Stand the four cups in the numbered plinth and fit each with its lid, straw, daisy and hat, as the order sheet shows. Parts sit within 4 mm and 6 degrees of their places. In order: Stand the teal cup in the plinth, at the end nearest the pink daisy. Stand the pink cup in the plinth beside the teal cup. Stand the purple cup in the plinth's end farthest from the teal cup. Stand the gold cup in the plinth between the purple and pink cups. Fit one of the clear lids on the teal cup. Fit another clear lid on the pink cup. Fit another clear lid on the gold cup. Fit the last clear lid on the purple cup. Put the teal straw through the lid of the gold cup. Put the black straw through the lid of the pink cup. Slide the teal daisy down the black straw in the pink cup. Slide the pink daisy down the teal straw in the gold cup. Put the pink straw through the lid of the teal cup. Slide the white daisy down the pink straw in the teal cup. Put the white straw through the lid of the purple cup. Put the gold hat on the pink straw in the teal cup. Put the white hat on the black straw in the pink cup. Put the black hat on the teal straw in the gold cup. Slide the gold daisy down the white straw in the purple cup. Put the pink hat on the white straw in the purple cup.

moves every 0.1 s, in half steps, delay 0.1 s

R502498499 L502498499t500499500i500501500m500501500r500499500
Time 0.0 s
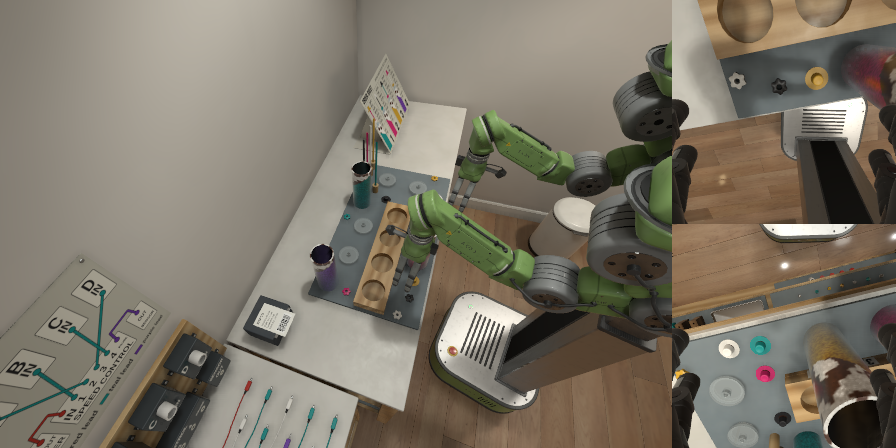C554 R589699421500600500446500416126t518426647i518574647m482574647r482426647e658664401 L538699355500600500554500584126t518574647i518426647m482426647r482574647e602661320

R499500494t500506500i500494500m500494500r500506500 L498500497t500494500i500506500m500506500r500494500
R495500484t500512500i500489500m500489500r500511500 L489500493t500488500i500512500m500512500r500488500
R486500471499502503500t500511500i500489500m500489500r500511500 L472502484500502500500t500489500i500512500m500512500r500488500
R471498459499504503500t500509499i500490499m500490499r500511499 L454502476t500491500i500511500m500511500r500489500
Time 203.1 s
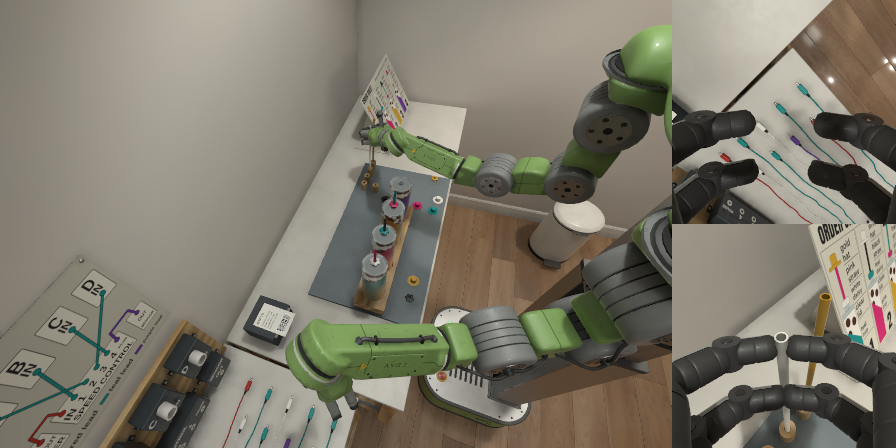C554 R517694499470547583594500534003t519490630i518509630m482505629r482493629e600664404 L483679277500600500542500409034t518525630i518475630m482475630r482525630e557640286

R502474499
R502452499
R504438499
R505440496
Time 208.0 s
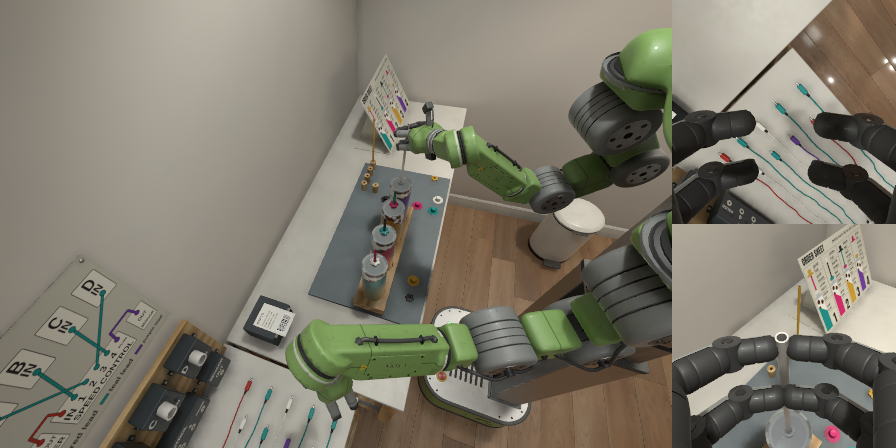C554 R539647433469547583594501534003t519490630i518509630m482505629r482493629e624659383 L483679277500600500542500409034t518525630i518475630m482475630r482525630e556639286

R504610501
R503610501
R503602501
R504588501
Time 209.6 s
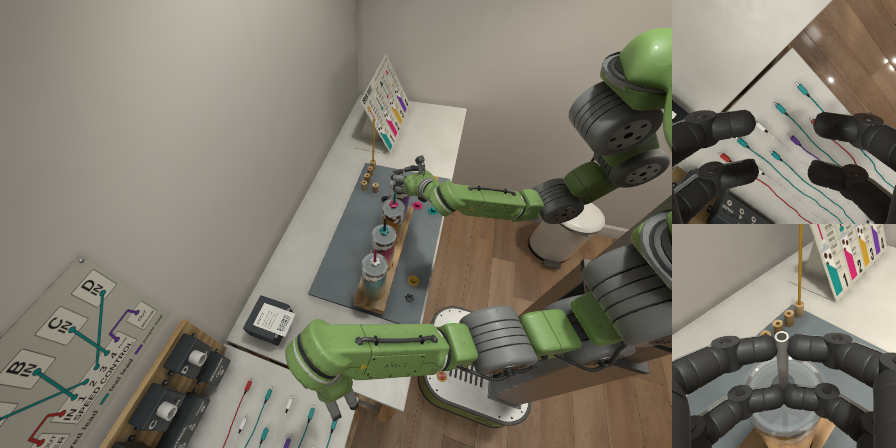C554 R539688433469546583594502534005t519489631i518510631m482506630r482493630e635671384 L483679277500600500542500409034t518525630i518475630m482475630r482525630e556640286

Rt500497500i500503500m500503500r500497500
Rt500492500i500508500m500511501r500490501
Rt500487501i500513500m500516501r500485501
Rt500489501i500512500m500515501r500486501
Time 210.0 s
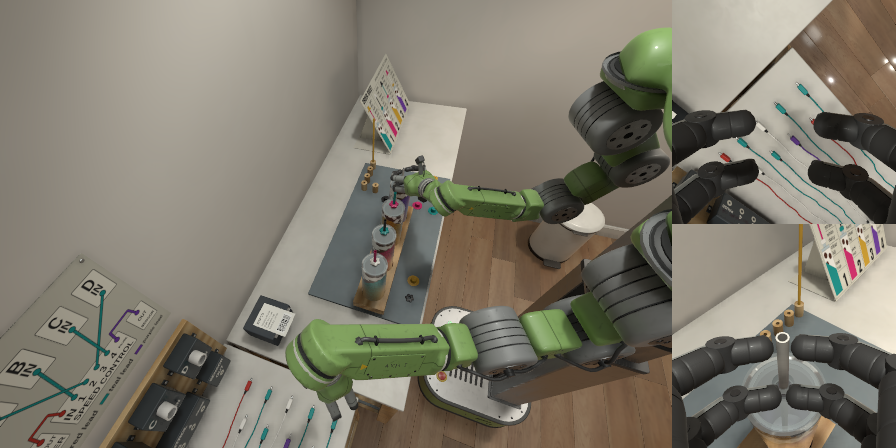C554 R539688433469546583594502534016t519483630i518515630m482513630r482486630e635671384 L483679277500600500542500409034t518525630i518475630m482475630r482525630e556640286

hold
Rt500498500
hold
hold
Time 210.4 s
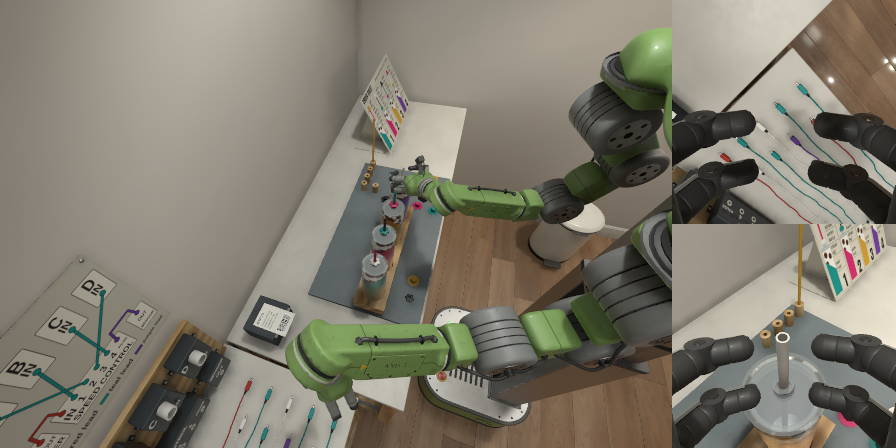C554 R539688433469546583594502534035t519474631i518525631m482525631r482475630e635671384 L483679277500600500542500409034t518525630i518475630m482475630r482525630e556640286

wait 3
R502498499
R502496499
R503492501
R504482501
R504468501
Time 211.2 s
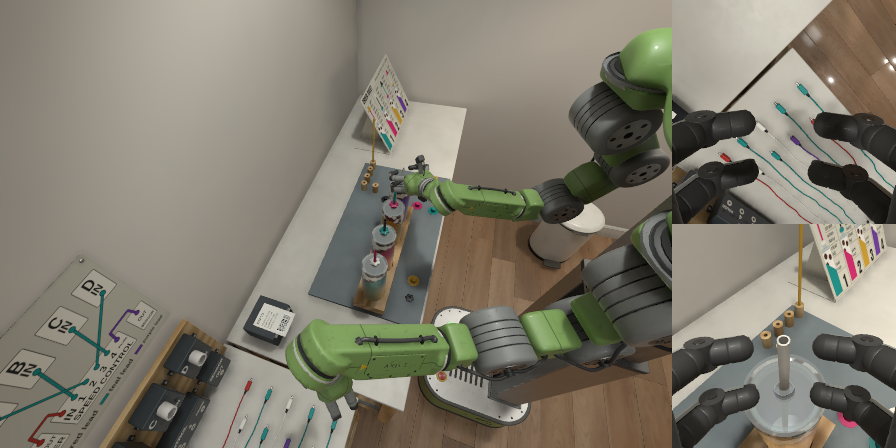C554 R540686433469546583594502534035t519474631i518526631m482525631r482475630e635671384 L483679277500600500542500409034t518525630i518475630m482475630r482525630e556640286

R504450499498502501500
R508448491493504504500
R516456478487506506500
R528478457481508506500
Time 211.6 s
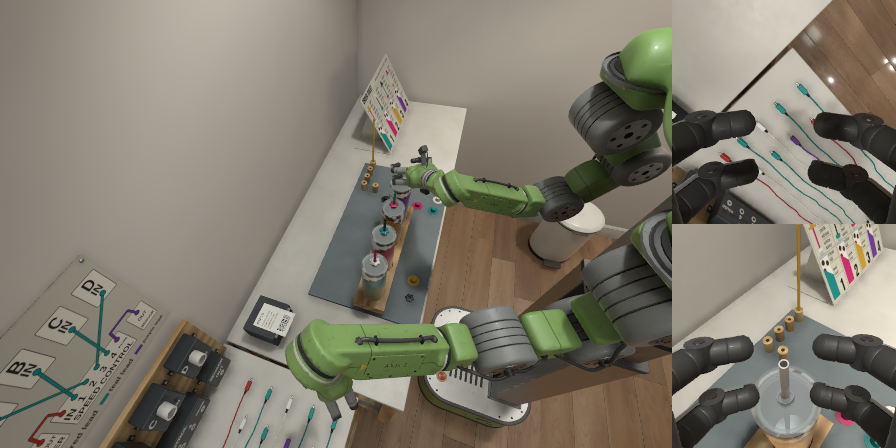C554 R541677431469550581595506532035t519474631i518526631m482525631r482475630e634668384 L483679277500600500542500409034t518525630i518475630m482475630r482525630e556640286

R541502437475510506500
R547526424472512505500
R545542418470512505500
R536556415468514504500
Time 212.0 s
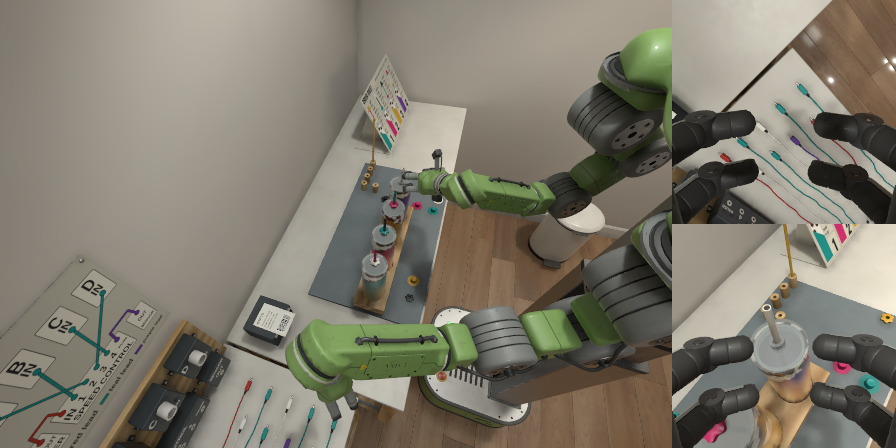C554 R548680418472561574596515524035t519474631i518526631m482525631r482475630e637666385 L483679277500600500542500409034t518525630i518475630m482475630r482525630e556640286

R526566416467514502500
R512572420466514500500
R503578425466514498500
R496582428464516499500
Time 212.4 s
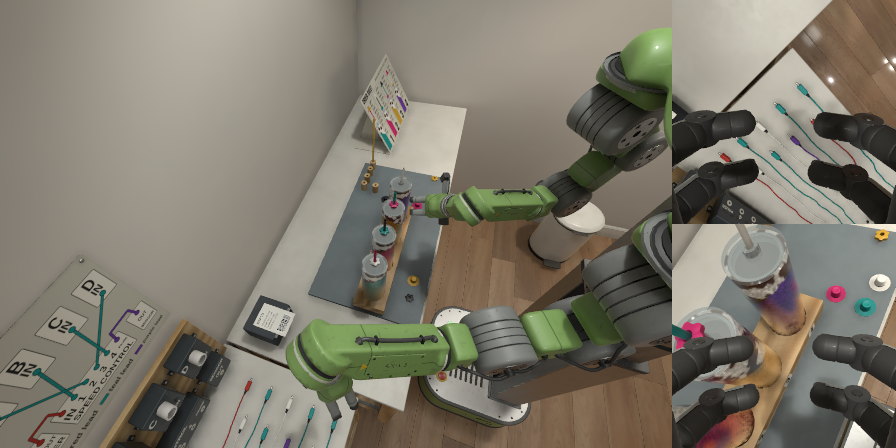C554 R553694400477576561597521511035t519474631i518526631m482525631r482475630e638667386 L483679277500600500542500409034t518525630i518475630m482475630r482525630e556640286

R490582430461518498500
R488582428459518496500
R489582428456518495500
R492582429456518493500
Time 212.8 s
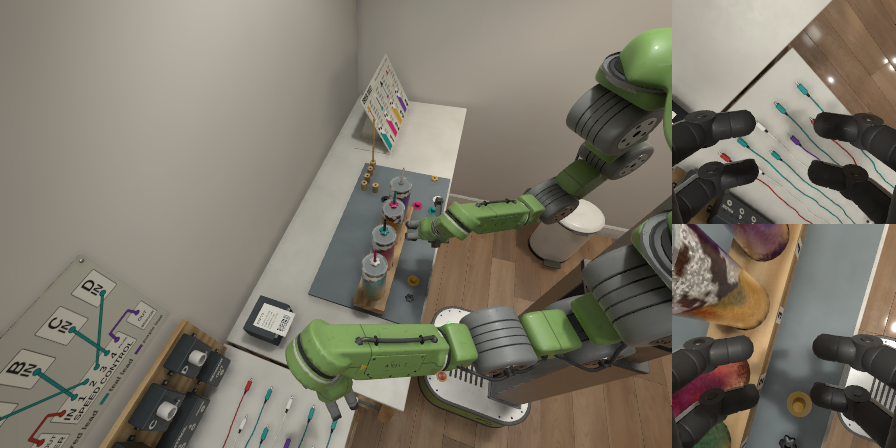C554 R550711385486590541598519493035t519474631i518526631m482525631r482475630e631671384 L483679277500600500542500409034t518525630i518475630m482475630r482525630e556640286

R495584432456520493500
R494588437460518492500
R492590442463516491500
R489586451470512493500
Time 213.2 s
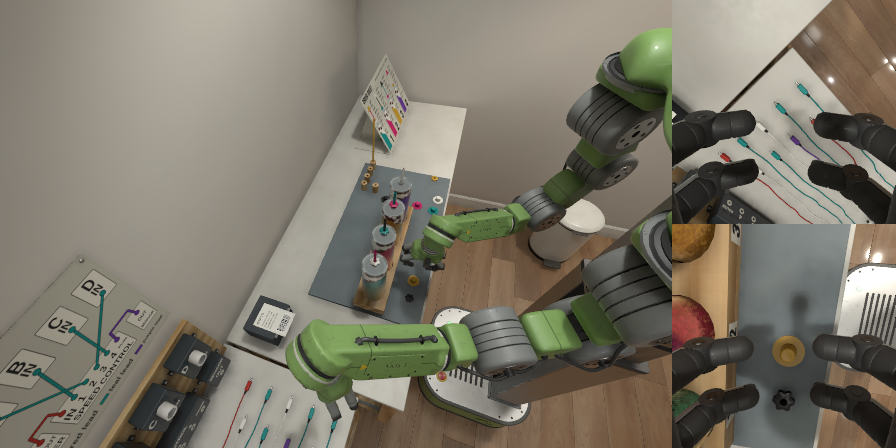C554 R549730370495599516597508476035t519474631i518526631m482525631r482475630e626677382 L483679277500600500542500409034t518525630i518475630m482475630r482525630e556640286

R486578464477508495500
R490560474484506497500
R493540483489504499500
R498522492
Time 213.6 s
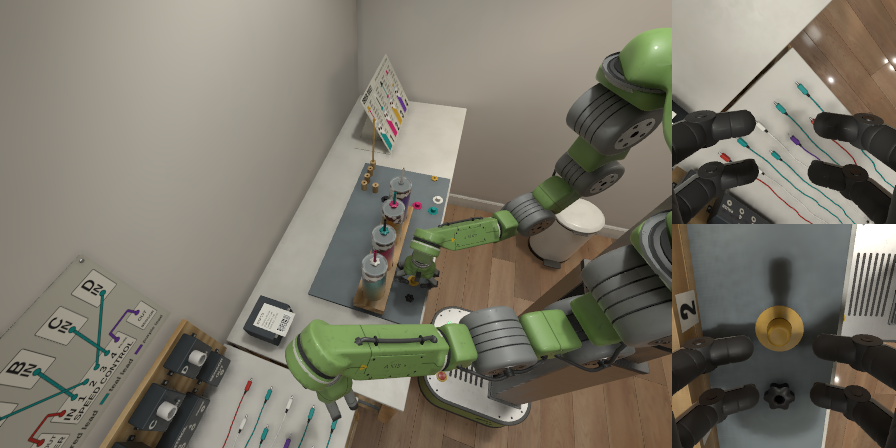C554 R546744362501600502595500470035t519474631i518526631m482525631r482475630e621681381 L483679277500600500542500409034t518525630i518475630m482475630r482525630e557640286

R499508498496500501500
R503502501
hold
hold
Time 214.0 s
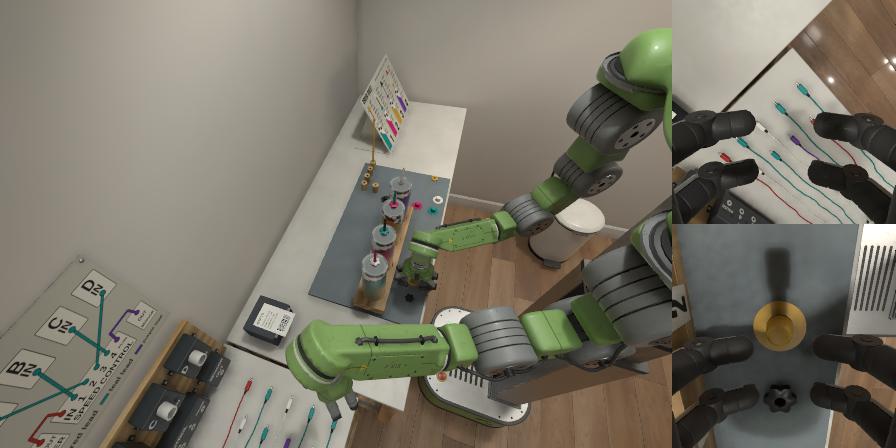C554 R546746362500600500595500470035t519474631i518526631m482525631r482475630e620682381 L483679277500600500542500409034t518525630i518475630m482475630r482525630e557640286

R501516502t500508500i500494500m500494500r500505500e498488501
R499530504t500514500i500489500m500489500r500511500e496490499
R499528504i500488500m500488500r500512500e497496499
R501518502t500499499i500499499m500499499r500501499e500504500
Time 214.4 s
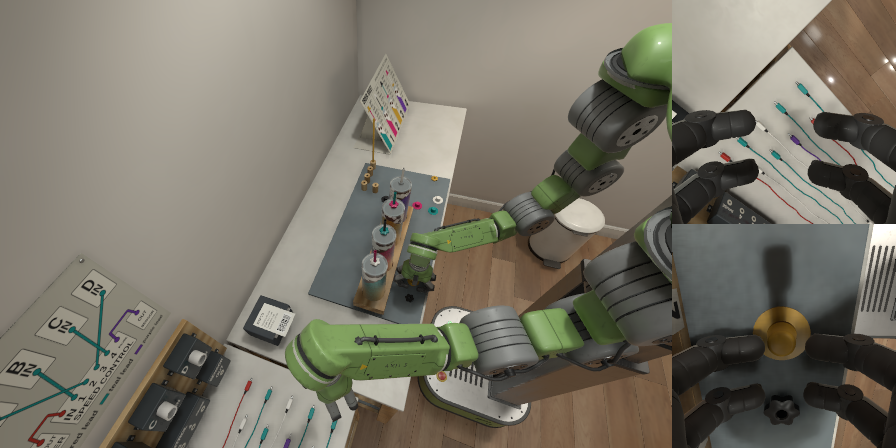C554 R545750362501600500595499470019t519484631i518519631m482519631r482481631e620680381 L483679276500600500542500409034t518525630i518475630m482475630r482525630e557639286

Rt500498499i500497498m500497498r500502498e502502499
R504504501t500499498i500497497r500501498
Rt500502498i500496498m500496498
Rt500503499i500496499m500497499r500504499
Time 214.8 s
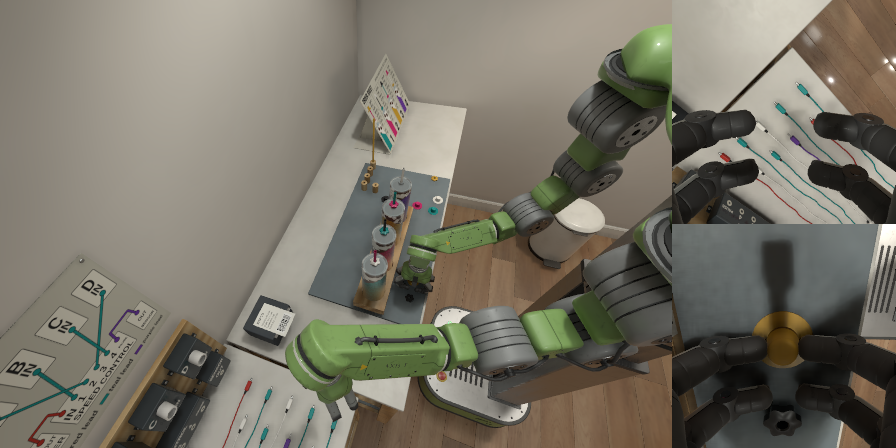C554 R545752362500600500595500470016t519483629i518516629m482514629r482485629e620681381 L483679277500600500542500409034t518525630i518475630m482475630r482525630e557639286

hold
Rt500503500m500498500
Ri500496499m500498500
Rt500503499r500501500
Rt500504499i500495499r500502500
Rm500499500
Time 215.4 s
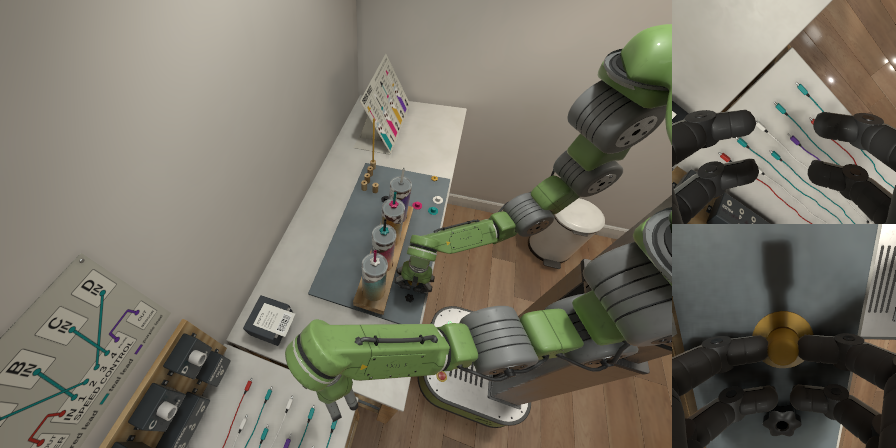C554 R545752362500600500595500470015t519485630i518515630m482511628r482489628e620681381 L483679277500600500542500409034t518525630i518475630m482475630r482525630e557639286

R502498499
R503490501
R502478499
R501458497
R501440491
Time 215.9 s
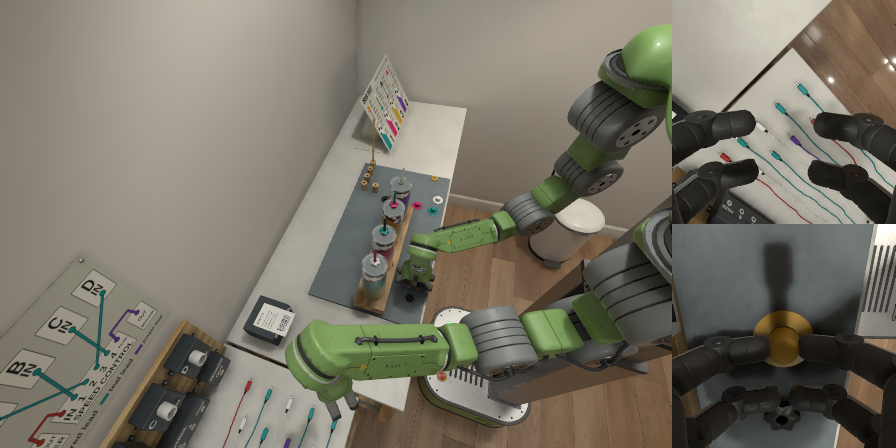C554 R545750362500600500595500470015t519485630i518516630m482510628r482490628e620681381 L483679277500600500542500409034t518525630i518475630m482475630r482525630e557639286

R502424479
R499412465
R497408453i500494497
R492410444
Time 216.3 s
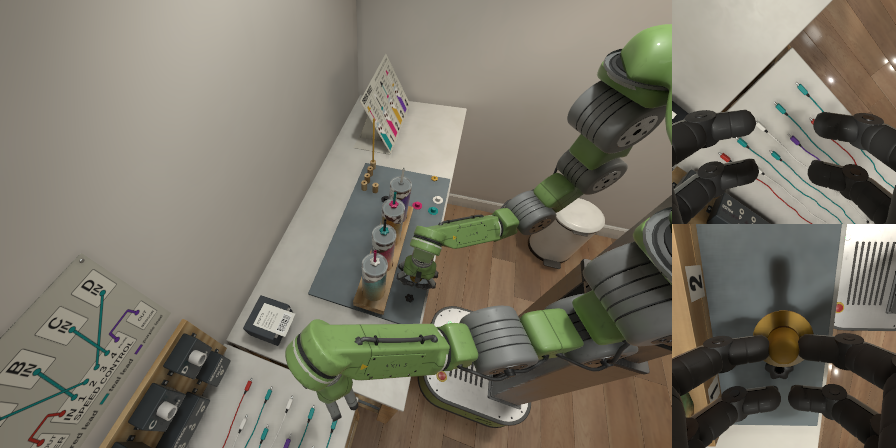C554 R545735358500600500595500470015t519485630i518516630m482510628r482490628e619678380 L483679277500600500542500409034t518525630i518475630m482475630r482525630e557639286

R487414441
R479414442
R470412451
R460410460
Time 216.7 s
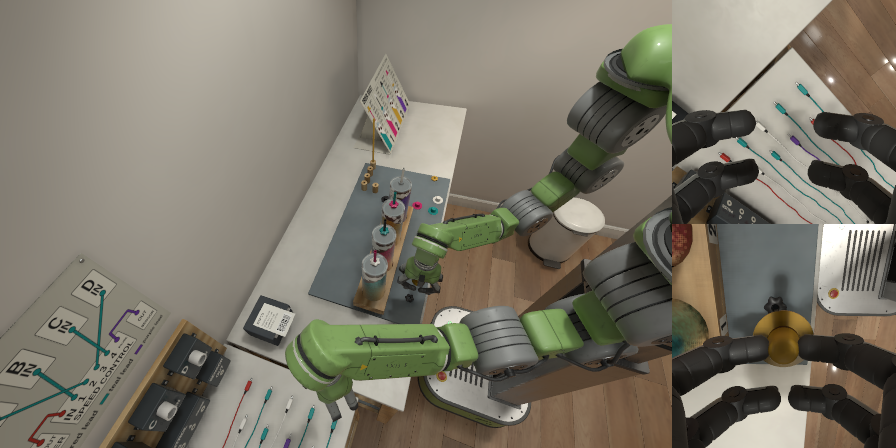C554 R541714344500600500595500470014t519485631i518515630m482510628r482490628e608669374 L483679276500600500542500409034t518525630i518475630m482475630r482525630e557639286

R451412472
R444414482
R436416495
R432420503
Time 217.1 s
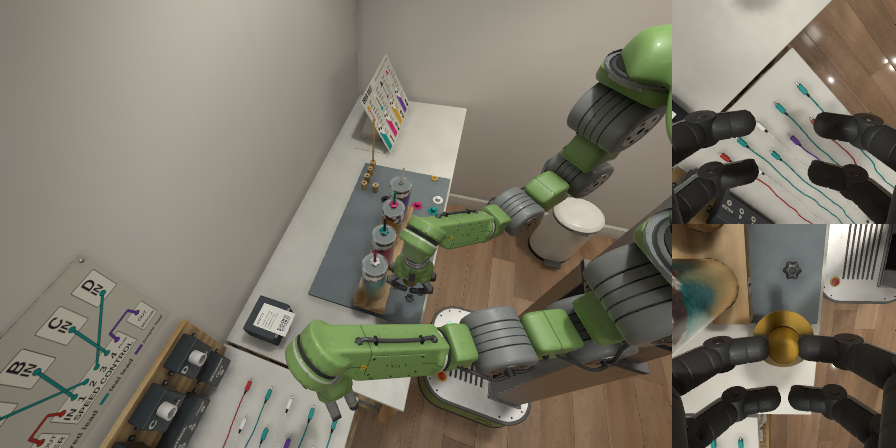C554 R532699339500600500595500470014t519485631i518515630m482510628r482490628e599660369 L483679276500600500542500409034t518525630i518475630m482475630r482525630e557639286

R428426512
R430432518
R436446525
R447460525
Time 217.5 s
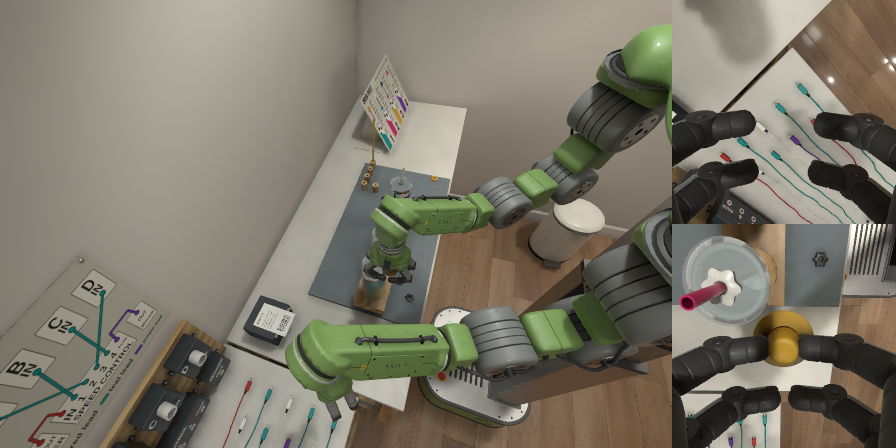C554 R516683341501600500595499470014t519485631i518515630m482510628r482490628e584646366 L483679276500600500542500409034t518525630i518475630m482475630r482525630e557639286

R466476524
R481488519
R493496511
hold
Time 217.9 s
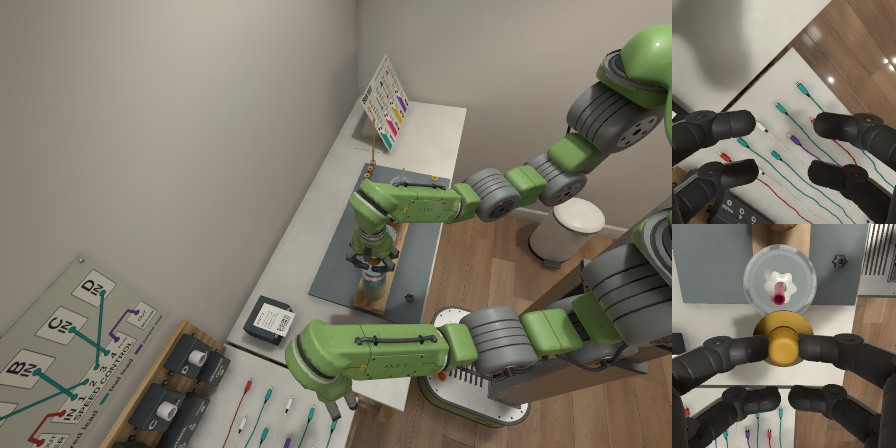C554 R508678345501600500595499470014t519485631i518515630m482510628r482490628e577640367 L483679277500600500542500409034t518525630i518475630m482475630r482525630e557639286

R504498501
hold
R505498503
R509500514
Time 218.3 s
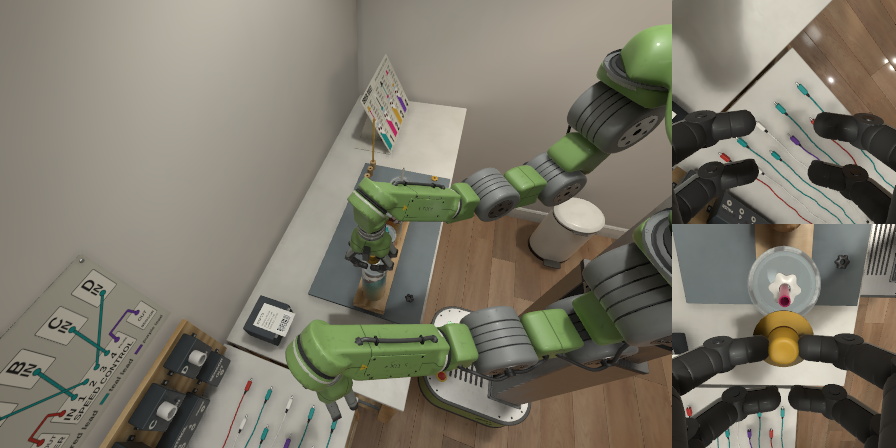C554 R507678346500600500595500470014t519485631i518515630m482510628r482490628e577640367 L483679276500600500542500409034t518525630i518475630m482475630r482525630e557639286

R512502525e513498513 Le498502501
R513502527
R514502523
R511506513
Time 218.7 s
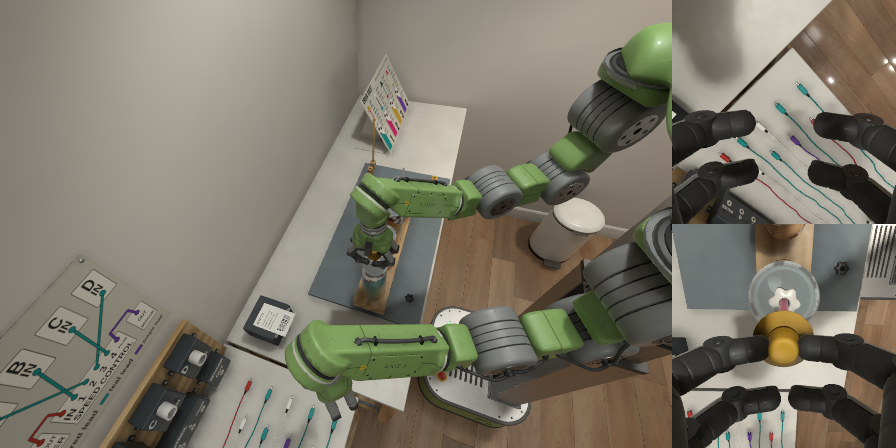C554 R509678349500600500595500470014t519485631i518515630m482510628r482490628e579640369 L483679277500600500543500409034t518525630i518475630m482475630r482525630e557639286

R504508507
R501514504
R501516502
R503514501
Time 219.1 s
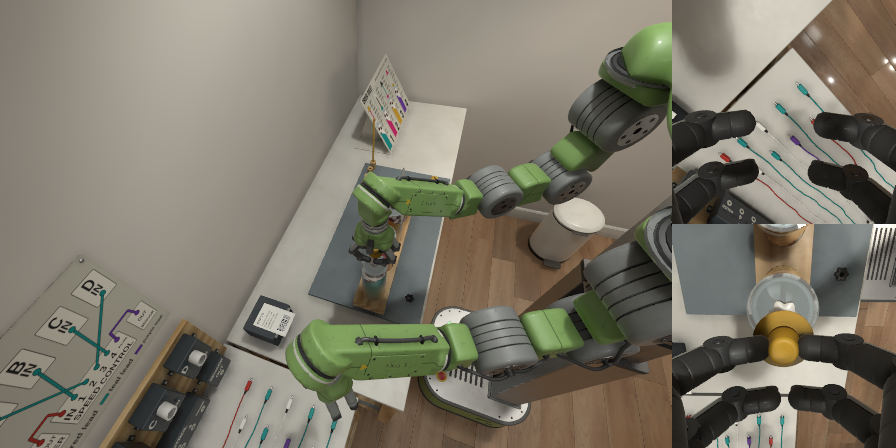C554 R509680351500600500595500470014t519485631i518515630m482510628r482490628e580642370 L483679276500600500542500409034t518525630i518475630m482475630r482525630e557639286

R503510503
hold
hold
hold
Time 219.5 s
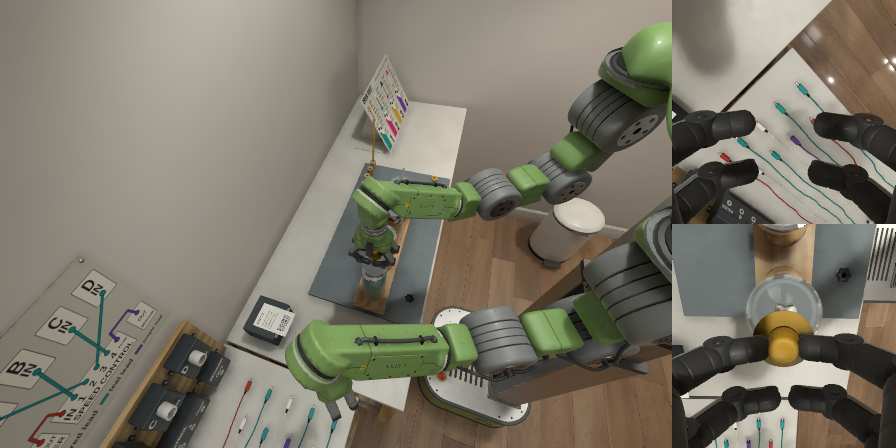C554 R509683351500600500595500470014t519485631i518515630m482510628r482490628e580644370 L483679277500600500542500409034t518525630i518475630m482475630r482525630e557639286

Rt500502499i500495498
Rt500501500i500498499
R503500501t500499500i500501500m500501500r500499500
Rt500499500m500502500r500498500
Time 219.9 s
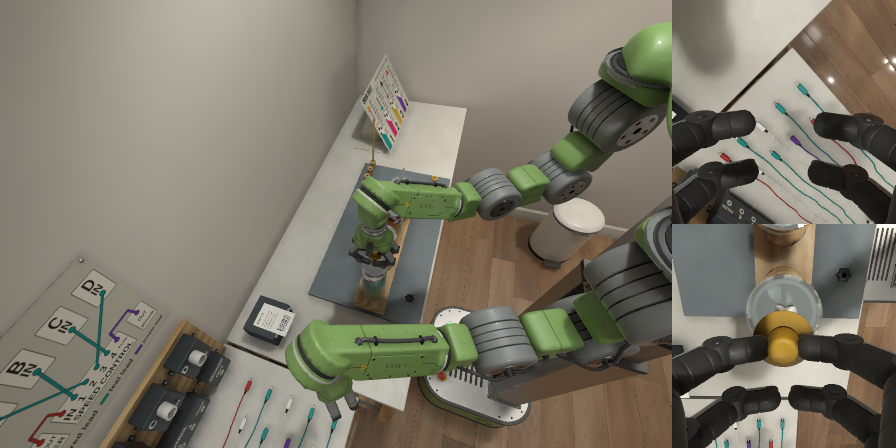C554 R509683351500600500595500470016t519484631i518516630m482510628r482490628e580644370 L483679276500600500542500409034t518525630i518475630m482475630r482525630e557639286

Rt500498499i500502500m500503500r500497500
Rt500497500i500503500m500503500r500497500
Rt500494500i500506500m500507501r500493501
Rt500492501i500509500m500512502r500489502
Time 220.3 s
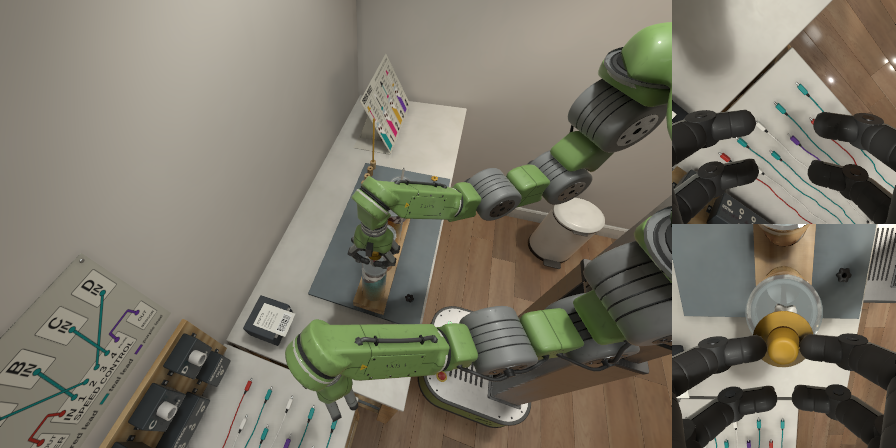C554 R509683351500600500595500470021t519482631i518518630m482513628r482487628e580644370 L483679277500600500542500409034t518525630i518475630m482475630r482525630e557639286

Rt500494500i500506500r500490502
Rr500493501
Rm500504501r500496501
hold
